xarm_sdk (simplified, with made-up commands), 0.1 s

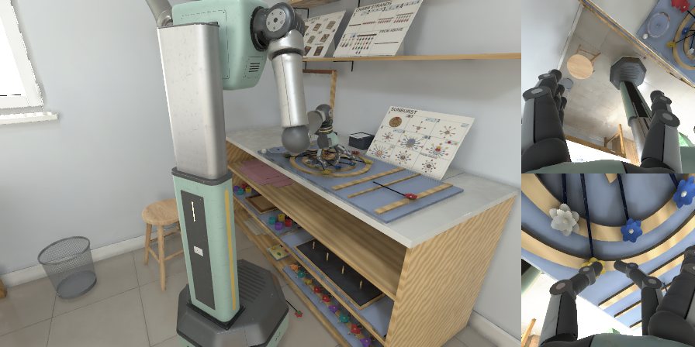R 377 -324 869, 10 -17 -98, 53 -82 20, 16, tips 0 -18 144, 23 102 129, 0 16 146, -23 102 130. L 410 330 1315, 0 0 -100, 0 -100 0, 126, tips 0 76 145, 23 -74 147, 0 -74 147, -23 -74 147. Base. Camera -782 -694 1308, 77 50 -38, 54 -84 -2
right.set_servo_cartesian([376.9, -323.7, 868.7, 168.4, 0.7, 32.9])
right.set_gripper_position(110)
right.move_thumb(0.0, -17.7, 144.4)
right.move_index(23.0, 102.2, 129.1)
right.move_middle(0.0, 16.3, 146.5)
right.move_ring(-23.0, 101.7, 130.0)
left.set_servo_cartesian([410.2, 330.0, 1314.7, -180.0, 0.1, 0.0])
left.set_gripper_position(850)
left.move_thumb(0.0, 75.7, 144.9)
left.move_index(23.0, -74.0, 146.6)
left.move_middle(0.0, -74.0, 146.6)
left.move_ring(-23.0, -74.0, 146.6)
base.move(0.0, 0.0, 0.0)

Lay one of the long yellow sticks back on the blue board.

right.set_servo_cartesian([384.5, -299.4, 860.7, 168.3, 0.2, 30.4])
right.set_gripper_position(112)
right.move_thumb(0.0, -18.1, 144.3)
right.move_index(23.0, 101.8, 129.7)
right.move_middle(0.0, 15.9, 146.5)
right.move_ring(-23.0, 102.9, 129.4)
left.set_servo_cartesian([410.7, 330.1, 1314.5, -179.9, 0.2, 0.0])
